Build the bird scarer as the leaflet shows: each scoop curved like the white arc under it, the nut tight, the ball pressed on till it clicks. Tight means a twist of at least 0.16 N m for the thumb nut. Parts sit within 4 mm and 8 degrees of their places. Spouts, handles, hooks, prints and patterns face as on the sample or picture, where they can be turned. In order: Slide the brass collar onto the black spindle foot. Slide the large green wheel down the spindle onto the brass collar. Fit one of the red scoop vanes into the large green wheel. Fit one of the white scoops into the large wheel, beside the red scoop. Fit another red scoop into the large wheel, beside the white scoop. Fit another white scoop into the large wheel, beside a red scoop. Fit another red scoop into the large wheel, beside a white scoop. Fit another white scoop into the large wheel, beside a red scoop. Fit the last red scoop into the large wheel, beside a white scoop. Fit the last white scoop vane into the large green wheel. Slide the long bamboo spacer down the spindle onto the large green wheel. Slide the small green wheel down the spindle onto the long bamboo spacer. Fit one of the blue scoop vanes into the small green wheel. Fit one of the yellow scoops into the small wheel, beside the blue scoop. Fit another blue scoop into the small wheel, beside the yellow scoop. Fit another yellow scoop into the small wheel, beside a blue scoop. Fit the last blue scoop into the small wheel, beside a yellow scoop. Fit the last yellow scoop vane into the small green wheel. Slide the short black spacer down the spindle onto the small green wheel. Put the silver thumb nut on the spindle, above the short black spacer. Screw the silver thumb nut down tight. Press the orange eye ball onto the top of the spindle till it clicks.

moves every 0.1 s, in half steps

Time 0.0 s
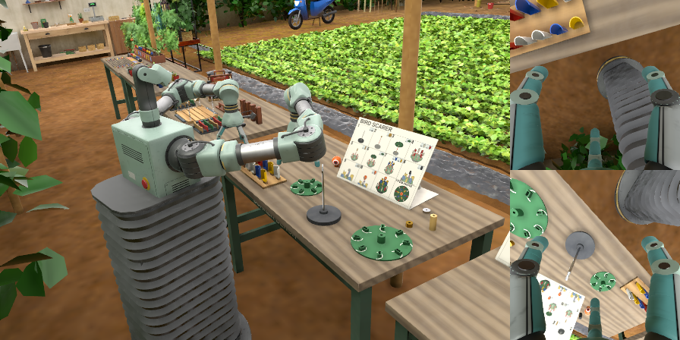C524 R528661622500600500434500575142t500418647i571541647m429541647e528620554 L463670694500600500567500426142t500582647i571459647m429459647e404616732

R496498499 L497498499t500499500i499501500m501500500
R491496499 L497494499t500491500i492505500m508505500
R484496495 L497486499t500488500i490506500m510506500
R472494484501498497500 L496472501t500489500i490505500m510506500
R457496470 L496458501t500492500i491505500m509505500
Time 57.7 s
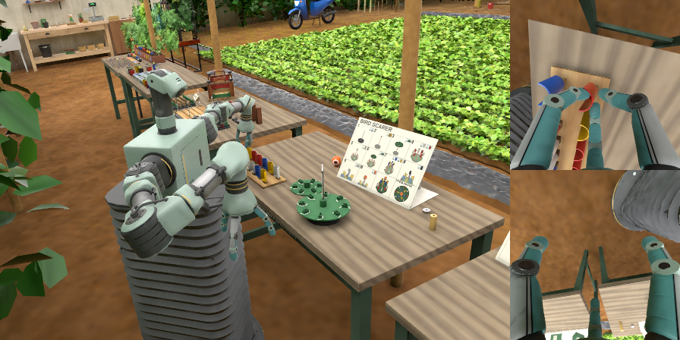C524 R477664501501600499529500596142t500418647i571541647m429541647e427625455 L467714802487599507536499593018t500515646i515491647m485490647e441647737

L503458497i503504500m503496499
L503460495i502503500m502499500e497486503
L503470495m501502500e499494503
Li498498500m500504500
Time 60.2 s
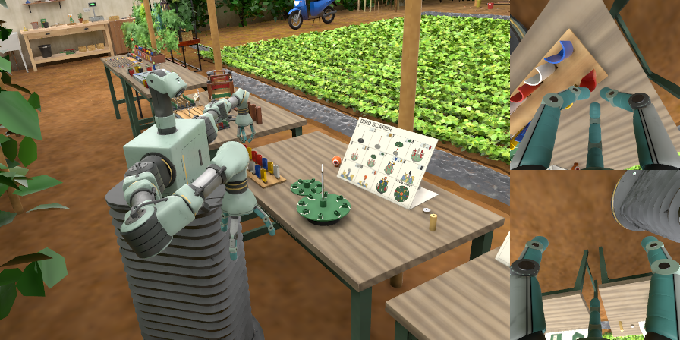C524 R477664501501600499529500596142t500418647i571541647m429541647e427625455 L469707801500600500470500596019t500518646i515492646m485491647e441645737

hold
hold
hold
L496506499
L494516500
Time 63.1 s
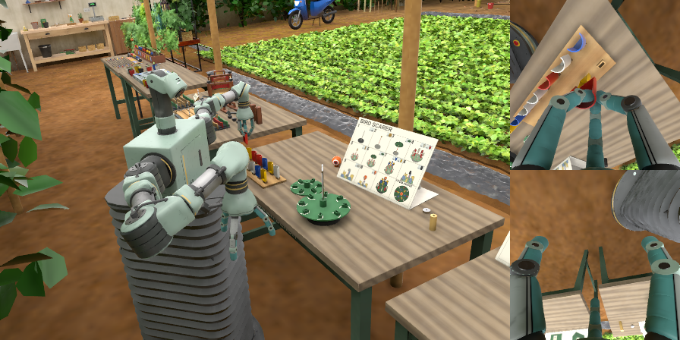C524 R477664501501600499529500596142t500418647i571541647m429541647e427625455 L472695791500600501483499599000t500507645i508496646m495498645e428641737

L540472384500546500500t500478485i470517474m529515475
L542484379498548501500
L542492377497550499500e471512495
L542494379497550499500m529514475
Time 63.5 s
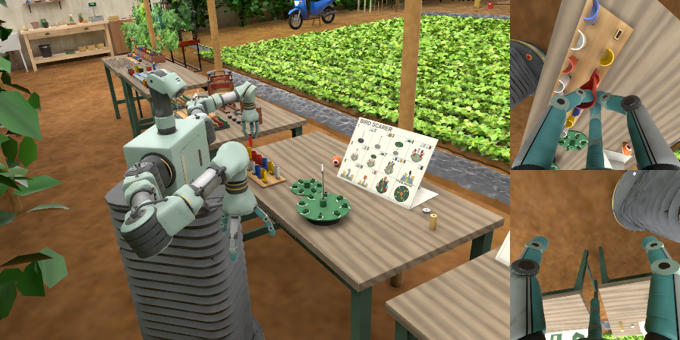C524 R477664501500600499529500596142t500418647i571541647m429541647e428625455 L480692771499600501511499599000t500507645i508496646m495498645e420640736

L542494379497550499500
L542496379498548501500
L542496377498548501500t500481487i473516477m527513478
L542494377500548500500t500480486i471516475m528514476e520502504
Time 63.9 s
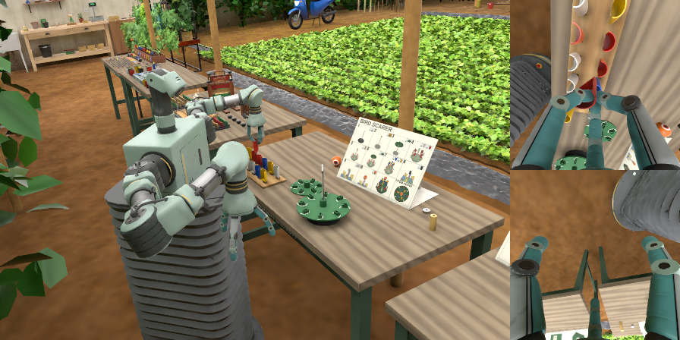C524 R477664501500600499529500596142t500418647i571541647m429541647e427625455 L487692751499600501539499592000t500507645i508496646m495498645e419641736

L542494379500550500500t500479486i470517474m529514475e531508505
L541494379498550501500t500484490i476514481m524511482
L541494381498550501500i477513482m523510483
L541494379497548499500t500486491i478513483m522509484
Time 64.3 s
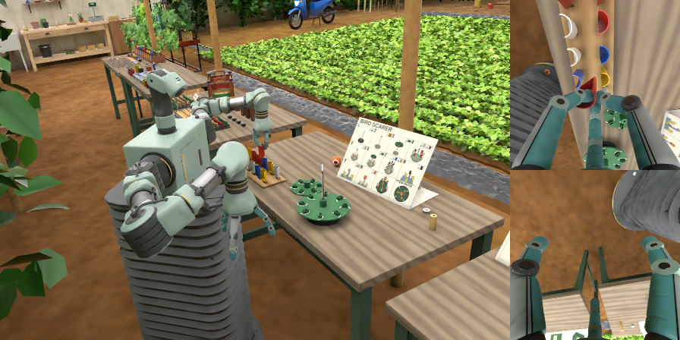C524 R477664501501600499529500596142t500418647i571541647m429541647e428625455 L495692730499600501564500577000t500507645i508496646m495498645e425642737

L542494379497548499500
L542494379497548499500e575500503
L541494381498548501500
L541494381500548500500
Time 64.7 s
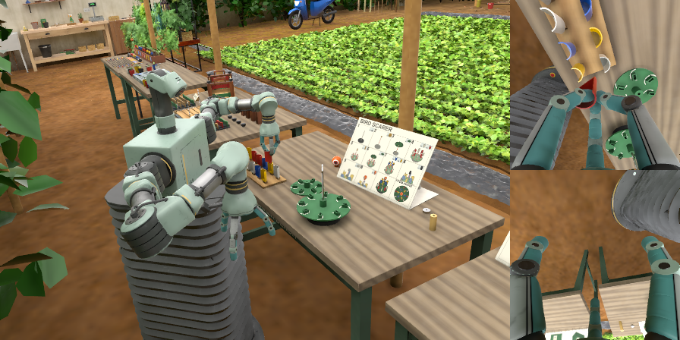C524 R477664501501600499529500596142t500418647i571541647m429541647e428625455 L502691710500600500583500556000t500507645i508496646m495498645e436641738

L541494381500548500500
L541494379500548500500
L541494379498550501500
L541494379498550501500
